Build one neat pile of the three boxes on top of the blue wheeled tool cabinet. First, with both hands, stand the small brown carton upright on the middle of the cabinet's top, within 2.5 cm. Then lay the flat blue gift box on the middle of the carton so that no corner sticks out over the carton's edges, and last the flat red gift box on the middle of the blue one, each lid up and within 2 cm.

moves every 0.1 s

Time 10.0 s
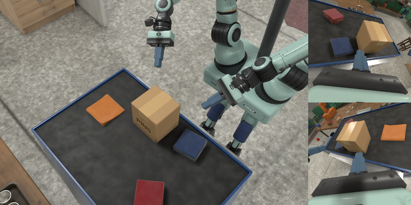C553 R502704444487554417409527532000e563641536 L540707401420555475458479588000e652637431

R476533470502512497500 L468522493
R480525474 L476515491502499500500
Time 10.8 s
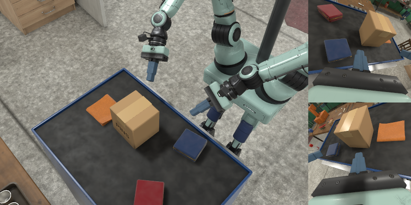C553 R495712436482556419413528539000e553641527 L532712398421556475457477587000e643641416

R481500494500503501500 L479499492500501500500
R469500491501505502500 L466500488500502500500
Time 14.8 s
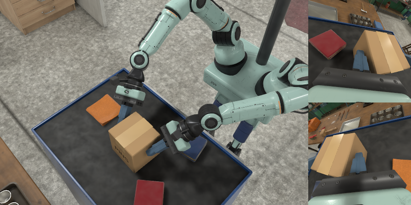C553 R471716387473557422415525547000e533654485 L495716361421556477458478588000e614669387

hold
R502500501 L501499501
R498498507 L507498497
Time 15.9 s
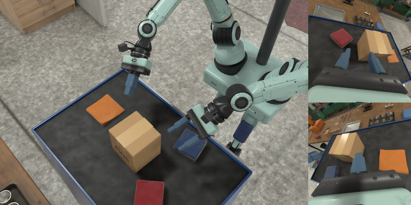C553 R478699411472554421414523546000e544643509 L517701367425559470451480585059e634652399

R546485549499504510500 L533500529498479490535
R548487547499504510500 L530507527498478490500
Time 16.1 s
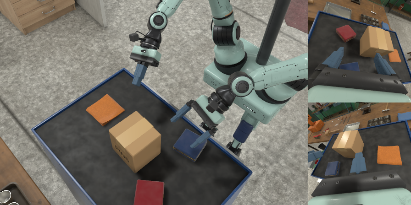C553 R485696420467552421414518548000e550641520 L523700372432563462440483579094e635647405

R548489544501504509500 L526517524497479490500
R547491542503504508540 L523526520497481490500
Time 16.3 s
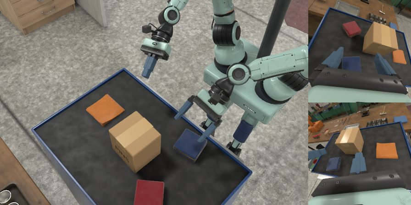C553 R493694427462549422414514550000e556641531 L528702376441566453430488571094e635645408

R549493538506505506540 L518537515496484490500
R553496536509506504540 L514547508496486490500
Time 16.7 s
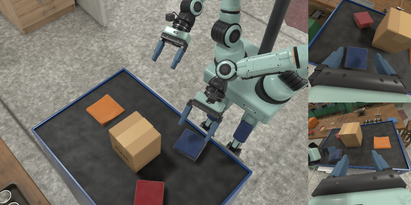C553 R507692438455551427417506555070e582639537 L532713380456569443420498559094e627648406

R530503515509505500500 L498524495
hold
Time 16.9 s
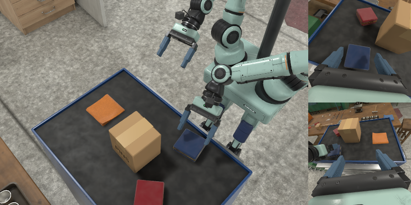C553 R515692443452556433419501559094e593640535 L532720379460569440417500556094e624650403

hold
hold
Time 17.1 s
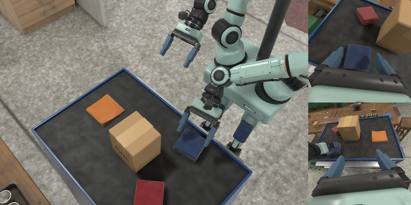C553 R517692443451557434420500560094e597640533 L532721378460569440417500556094e623650403

hold
hold
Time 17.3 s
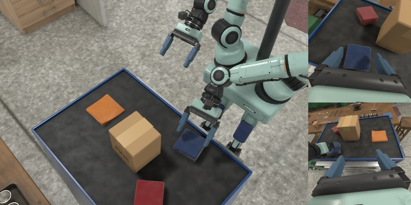C553 R517692444451558434420500560094e597640533 L532721378460569440417500556094e623650403

L499506499
R500500500 L498511499500501500500
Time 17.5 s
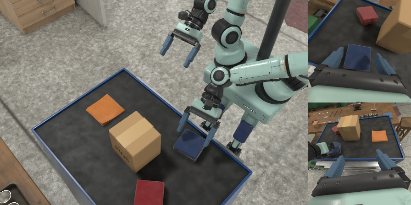C553 R517692443451558434420500560094e597640533 L532721378460569440417500556094e623651403

L497518497
L496520496
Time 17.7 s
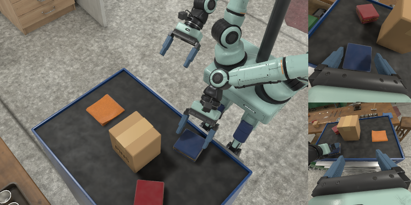C553 R517692444451558434420500560094e597640533 L531725378459569441418500557094e622651402

L497518495
L497513496
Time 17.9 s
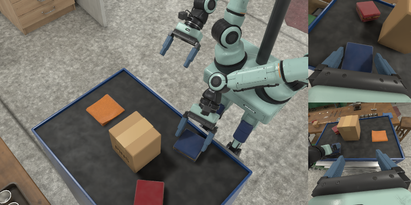C553 R517692444451558434420500560094e597640533 L531728377459570441418500557094e621653400

hold
hold
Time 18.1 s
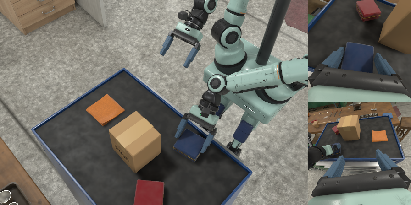C553 R517692444451558434420500560094e597640533 L531729377459569441418500557094e620654400

L500501500
L500500500500500500477
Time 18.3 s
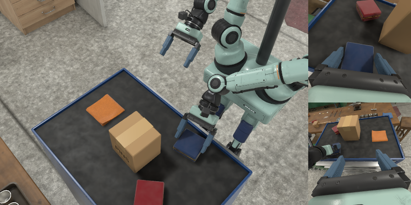C553 R517692444451558434420500560094e597640533 L531729377459569441418500557094e620654400

hold
hold
L500500500
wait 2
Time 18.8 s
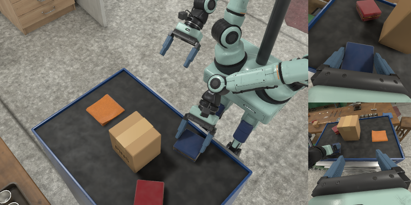C553 R517692444451558434420500560094e597640533 L531729377459569441418500557089e620654400

L500488501
L499474501
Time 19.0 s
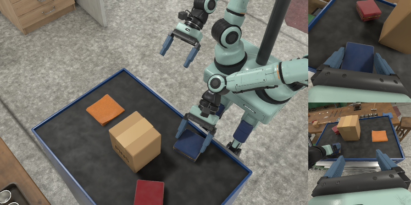C553 R517692443451558434420500560094e597640533 L531728377459569441418500557089e620654400

L495455501500501501500
L491442501500502501500
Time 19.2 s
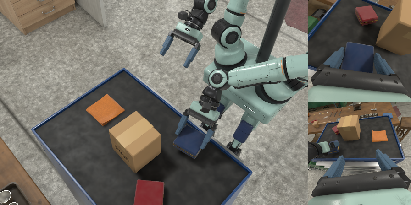C553 R517692444451558434420500560094e597640533 L530721377459569441418500557089e622652402

L486435502500503501500
L482433503500504501500
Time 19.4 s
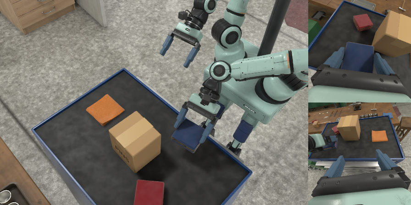C553 R517692444451558434420500560094e597640533 L528710377457569442419500559089e624649404

L474436502500505501500
L464442500500506501500
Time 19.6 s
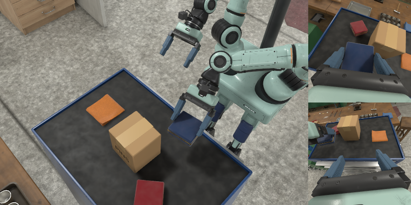C553 R517692444451558434420500560094e597640533 L524699377456569443421499561089e624648405

L451455497500508501500
L441470495499508500500
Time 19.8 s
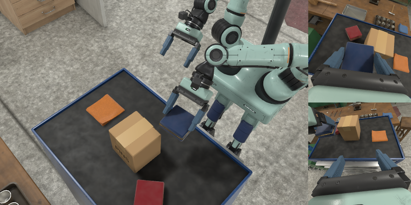C553 R517692444451558434420500560094e597640533 L516692377453569445423499564089e620650405

L434484493499509500500
L431493492499508500500
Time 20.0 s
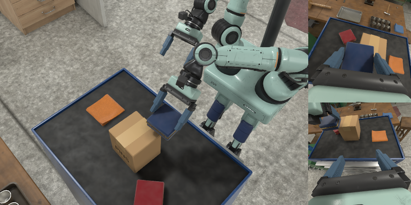C553 R517692444451558434420500560094e597640533 L505689376451569447427500568089e611654403

L430499491500508500500
L433504492500508500500
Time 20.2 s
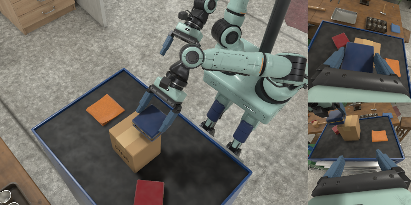C553 R517692444451558434420500560094e597640533 L496689375449570449429500570089e600661404

L448513494499506500500
L466521496499504500500
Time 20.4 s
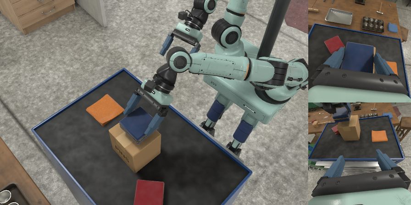C553 R517692444451558434420500560094e597640533 L485691373447570452432500574089e589667407

L483522498
L494517498
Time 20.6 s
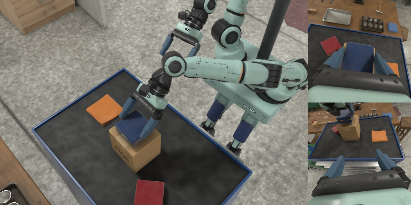C553 R517692444451558434420500560094e597640533 L482695373447570452433500574089e586670407

L499510499
hold
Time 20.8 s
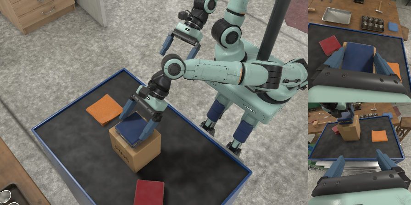C553 R517692444451558434420500560094e597640533 L482697373447570452433500574089e586671407

L500502500
hold
hold
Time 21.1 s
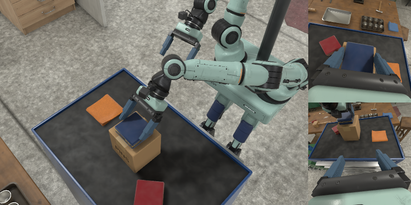C553 R517692444451558434420500560094e597640533 L482697373447569452433500574089e586671406

L500500500500501500510
hold
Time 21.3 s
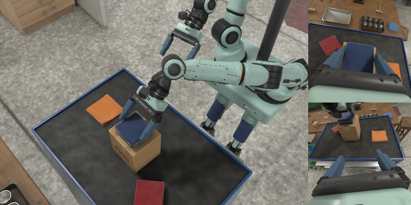C553 R517692444451558434420500560094e597640533 L482697373446569452433500575094e587671406

hold
L500500500
L500498501
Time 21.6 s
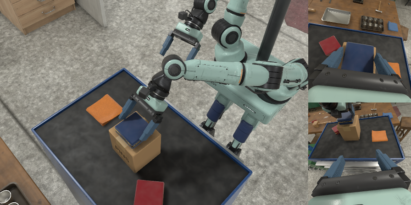C553 R517692444451558434420500560094e597640533 L482697373446569452434500575094e587671406

L502488502
L504477501
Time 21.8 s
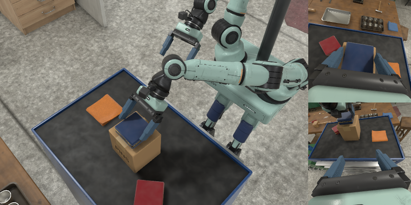C553 R517692444451558434420500560094e597640533 L482696373446570452434500575094e587671406

L510471489500505501500
L515473474499511503500
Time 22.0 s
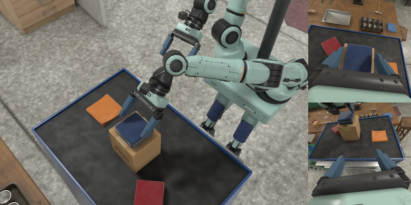C553 R517692444451558434420500560094e597640533 L483693373446569452434500575094e587670407

L521482456499517504500
L523490448499521504500
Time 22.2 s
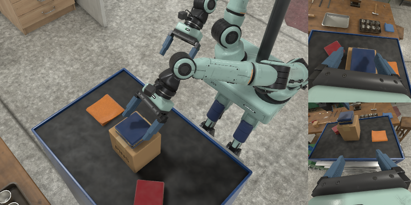C553 R517692444451558434420500560094e597640533 L485688369442568456439500579094e592668402

L523496443499523504500
L522500444499524505500
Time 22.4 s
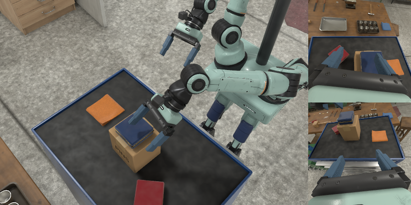C553 R517692443451558434420500560094e597640534 L489687360436567463449499586094e598670396

L522507447499523505500
L521514451498523506500
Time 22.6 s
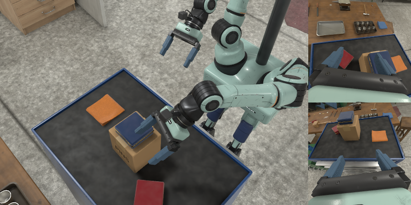C553 R517692444451558434420500560094e597640534 L494687349428565474464498593094e602673390

L520525458498522507500
L518535465498522508500
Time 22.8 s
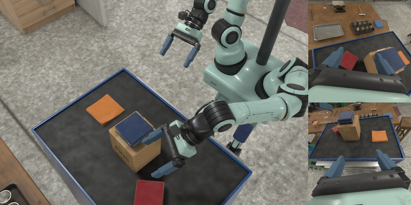C553 R517692444451558434420500559094e597640533 L497690342423562482476498597094e604678385

L516545472498522509500
L514552478498522509500
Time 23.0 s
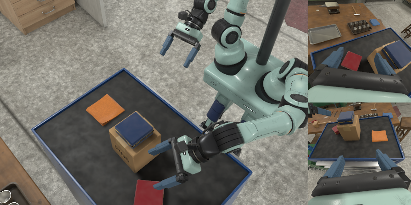C553 R517692444451558434420500560094e597640533 L500697337419558492488498599094e608685380

L509557483498519508500
L503557488498516507500
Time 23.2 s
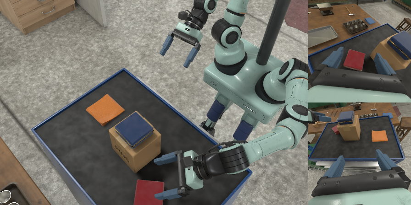C553 R517692443451558434420500560094e597640533 L502706334416554501500499600094e610693376

L496548493499510504500
L492536498
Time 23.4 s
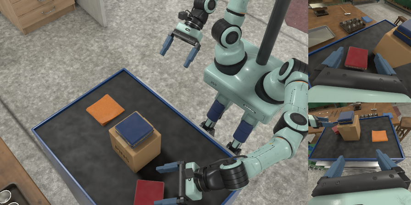C553 R517692443451558434420500560094e597640533 L502715332414551507508500600094e609700375

L493520500500502501500
hold
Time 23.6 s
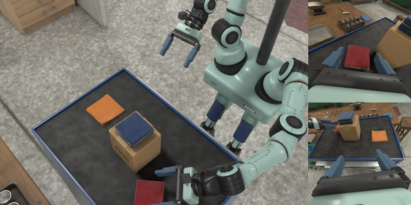C553 R517692443451558434420500560094e597640533 L500719332414551508509500600094e607703375

L499503500
hold
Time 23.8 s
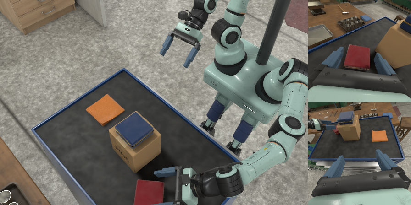C553 R517692444451558434420500560094e597640533 L500720332414550508509500600094e607703375

hold
L499507500
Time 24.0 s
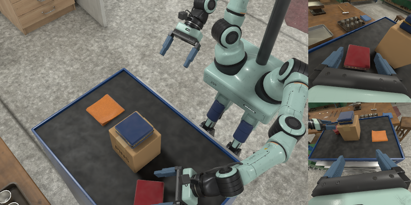C553 R517692444451558434420500560094e597640533 L500720332414551508509500600094e607703375

L497513501
L495519501
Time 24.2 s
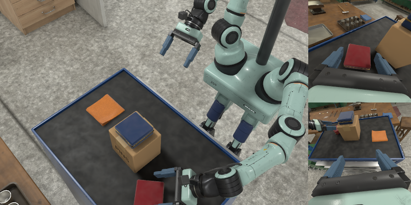C553 R517692444451558434420500560094e597640533 L500722332414551508509500600094e607704375

L494521501
L494518501
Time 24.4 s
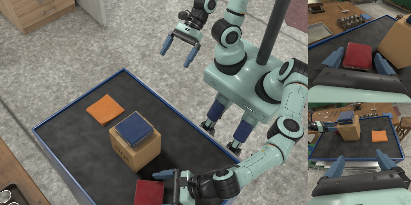C553 R517692444451558434420500560094e597640533 L498726332414551508509500600094e606706375

L496513500
L498507500
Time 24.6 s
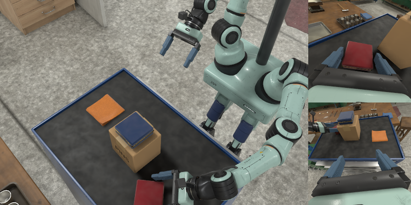C553 R517692444451558434420500560094e597640533 L498728332414551508509500600094e606707375

hold
hold
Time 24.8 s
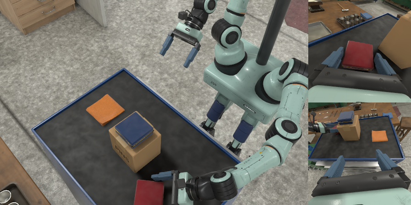C553 R517692444451558434420500560094e597640533 L498728332414551508509500600094e605708375

L500500500500500500477
hold
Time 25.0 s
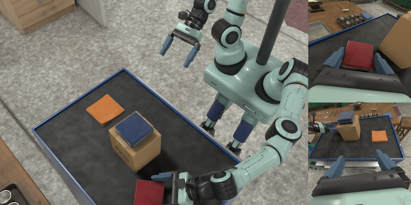C553 R517692444451558434420500560094e597640533 L498728332414551508509500600089e605708375

hold
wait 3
L499487501
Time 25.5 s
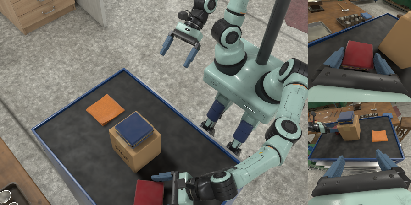C553 R517692444451558434420500560094e597640533 L498728332414551508509500600089e605708375

L499472502500498500500
L497452507500492499500
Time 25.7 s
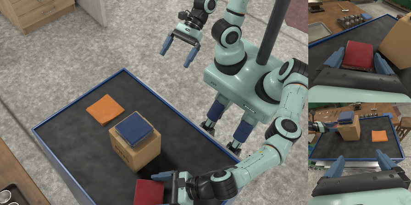C553 R517692443451558434420500560094e597640533 L498727332414551508509500600089e605706375

L495442514500485499500
L494436519500480499500
